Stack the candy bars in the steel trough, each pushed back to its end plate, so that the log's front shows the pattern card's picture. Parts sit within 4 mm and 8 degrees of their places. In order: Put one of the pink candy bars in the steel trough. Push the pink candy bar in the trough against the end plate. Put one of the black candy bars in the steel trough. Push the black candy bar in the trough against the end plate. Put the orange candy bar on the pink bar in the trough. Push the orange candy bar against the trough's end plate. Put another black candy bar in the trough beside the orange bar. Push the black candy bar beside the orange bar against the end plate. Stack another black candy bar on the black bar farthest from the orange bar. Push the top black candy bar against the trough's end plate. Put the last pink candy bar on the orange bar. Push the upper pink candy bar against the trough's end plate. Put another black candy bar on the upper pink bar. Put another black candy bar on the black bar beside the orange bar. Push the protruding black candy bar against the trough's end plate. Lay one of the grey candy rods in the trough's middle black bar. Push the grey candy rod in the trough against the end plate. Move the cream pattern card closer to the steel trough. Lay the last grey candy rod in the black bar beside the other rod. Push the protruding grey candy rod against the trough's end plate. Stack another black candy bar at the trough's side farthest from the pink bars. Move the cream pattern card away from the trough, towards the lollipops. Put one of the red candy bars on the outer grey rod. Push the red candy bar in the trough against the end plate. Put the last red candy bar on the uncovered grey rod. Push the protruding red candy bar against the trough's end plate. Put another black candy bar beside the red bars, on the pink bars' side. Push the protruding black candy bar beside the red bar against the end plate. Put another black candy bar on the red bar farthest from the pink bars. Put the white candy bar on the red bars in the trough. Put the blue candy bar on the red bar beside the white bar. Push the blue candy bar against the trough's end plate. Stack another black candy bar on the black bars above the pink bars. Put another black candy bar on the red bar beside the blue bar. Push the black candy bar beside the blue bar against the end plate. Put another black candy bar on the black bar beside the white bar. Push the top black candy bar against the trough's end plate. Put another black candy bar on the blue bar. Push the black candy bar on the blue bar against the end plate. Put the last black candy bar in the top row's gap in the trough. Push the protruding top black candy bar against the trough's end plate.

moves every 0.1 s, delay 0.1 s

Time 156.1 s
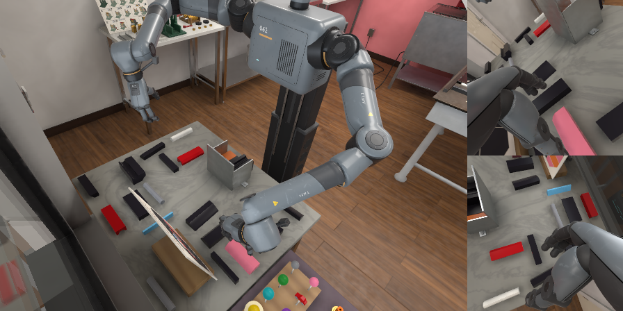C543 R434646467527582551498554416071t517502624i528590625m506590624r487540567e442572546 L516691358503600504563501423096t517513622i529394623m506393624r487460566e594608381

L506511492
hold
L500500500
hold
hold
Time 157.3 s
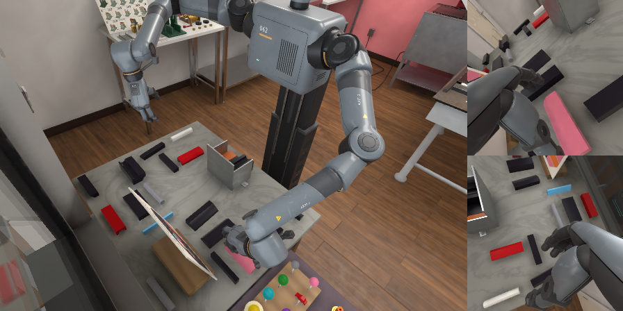C543 R434646467527582551498554416071t517502624i528590625m506590624r487540567e442572546 L519697353503600504565501424096t517525616i530381616m506382619r487451596e591611382

Li501495495m500493494
hold
Lt500502497r499489494
Lt500501498
hold
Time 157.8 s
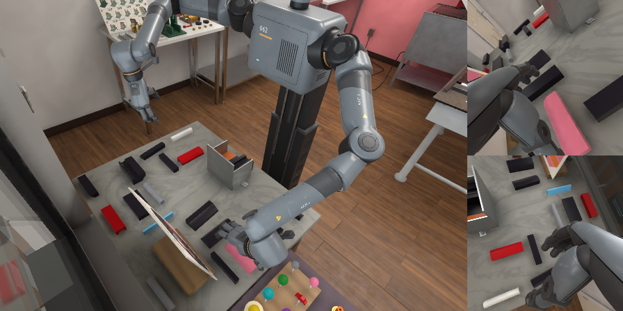C543 R434646467527582551498554416071t517502624i528590625m506590624r487540567e442572546 L519697353503600504565501424096t517536607i532371607m506369608r480375607e591611382

L501501500t500498501i500503502m500503502r500502502
L502509499t500495503i499505504m500505504r501505504
L503517498500500499500t500495503m500505504
L503520498i500503503m500503503r500503503e488505504
L502519499t500497502i500501500m500501500r501505504e488504503
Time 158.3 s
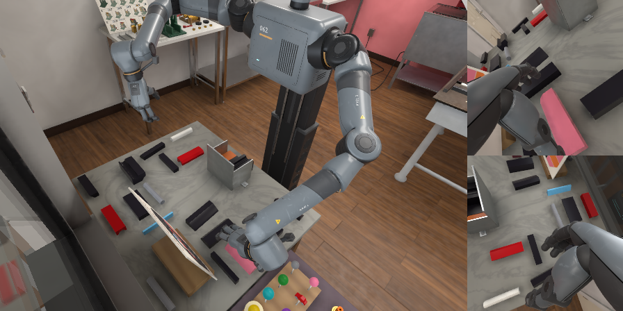C543 R434646467527582551498554416071t517502624i528590625m506590624r487540567e442572546 L520701353504600504565500424096t517533609i531375610m506373611r480374607e589612383

L501515499t500500502i500500501m500501502r500501501
L501511499t500497505i500504503m500504504r500505504
L501505498t500496505i500503503r500504503
Lt500496503i499505504m500506504
L500500500t500496502i500504504m500506504r500505503
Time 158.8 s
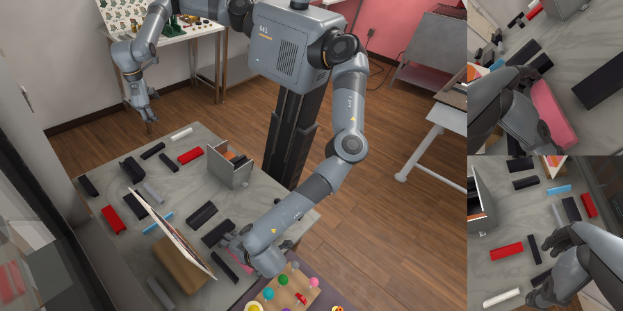C543 R434646467527582551498554416071t517502624i528590625m506590624r487540567e442572546 L521708352504600504565500424096t517528615i531378613m506377615r481379612e583615384

Lt500497501i499505504m500506504r500504503
Li500500499m500505503r500504503
Lm500505503r500504503
Lm500505503r500504503
Lt500498500m500500499r500505503
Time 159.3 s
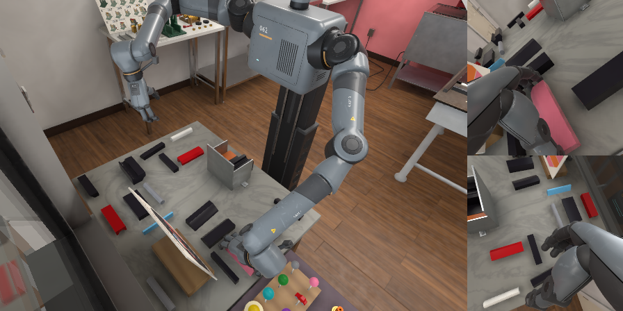C543 R434646467527582551498554416071t517502624i528590625m506590624r487540567e442572546 L521708352504600504565500424096t517524617i531381615m506385620r481385616e583615384

Lt500496501i500498499m500499499r501505503
Lt500496502r501505503
Lt500496502r500505502
Lt500496501i500502501m500501500r500496497
Lt500487504i500507503m500504501
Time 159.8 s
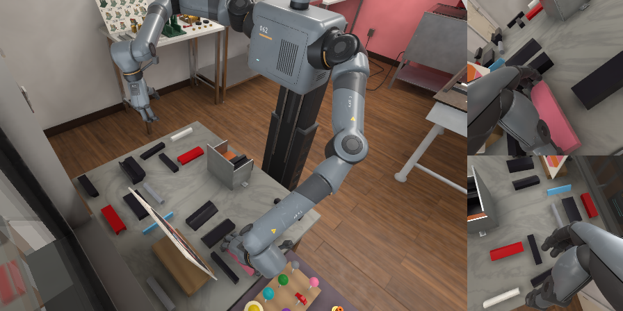C543 R434646467527581551498554416071t517502624i528590625m506590624r487540567e442572546 L521708352504600504565500424096t517521618i531378613m506385620r482392621e583615384

Lt499478505i500511505m500508502
L500498500t499478505i500510504m500509502
L500491500i500509504m500511503
L500484500500499500500t501481504i500509504m500512503r500500501
L499481504500496500500i500509504
